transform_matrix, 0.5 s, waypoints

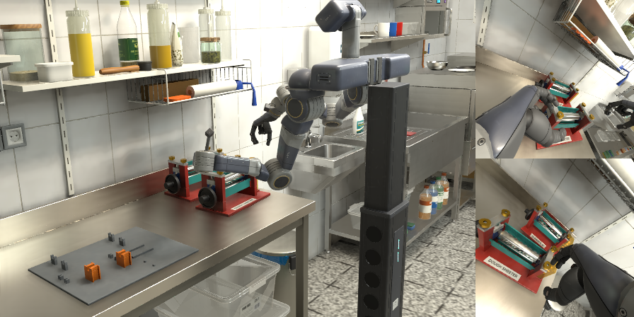R 481 -65 272, 0 0 -100, 100 8 0, 46, tips 14 16 124, 24 77 125, 6 77 125, -10 40 66, -21 39 60. L 456 258 270, 8 -94 -34, -100 -9 0, 46, tips 15 -16 124, 24 -77 125, 7 -78 125, -10 -40 66, -22 -39 59. Base. Camera -821 1602 768, 63 -73 -26, -76 -65 -3
right matrix: -0.075 0.997 0.003 0.481 0.997 0.075 -0.005 -0.065 -0.005 0.002 -1.000 0.272; gripper: 0.046; thumb: 0.014 0.016 0.124; index: 0.024 0.077 0.125; middle: 0.006 0.077 0.125; ring: -0.010 0.040 0.066; little: -0.021 0.039 0.060
left matrix: 0.030 -0.996 0.080 0.456 -0.336 -0.086 -0.938 0.258 0.941 0.001 -0.337 0.270; gripper: 0.046; thumb: 0.015 -0.016 0.124; index: 0.024 -0.077 0.125; middle: 0.007 -0.078 0.125; ring: -0.010 -0.040 0.066; little: -0.022 -0.039 0.059
base: 0.000 0.000 0.000

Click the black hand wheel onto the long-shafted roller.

done
